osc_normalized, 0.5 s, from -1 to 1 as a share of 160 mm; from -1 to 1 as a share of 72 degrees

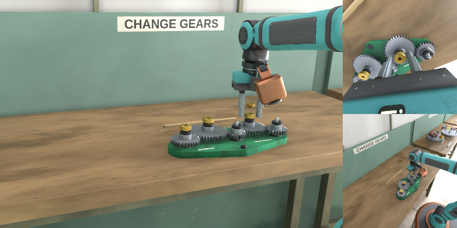R 453 -81 78, 0 1 -100, -47 -88 0, 40. Base. Camera -344 660 408, 82 -49 -30, -51 -86 2

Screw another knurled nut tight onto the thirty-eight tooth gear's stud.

[0.000, 0.001, 0.000, -0.006, 0.001, -0.037, 1.00, 0.000, 0.000, 0.000]
